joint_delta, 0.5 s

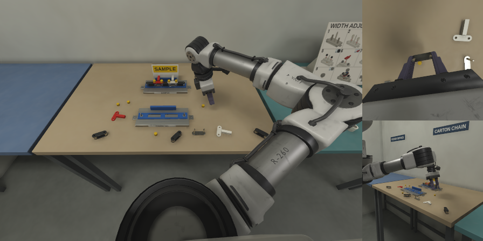R joints 65 106 -90 107 91 -99 -47, 710 -164 78, -1 -35 -94, -100 4 -1, 43. Torso joints 574. Camera 245 -5 510, 62 -4 -78, -6 -100 0

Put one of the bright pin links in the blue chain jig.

R521488560629483568251491
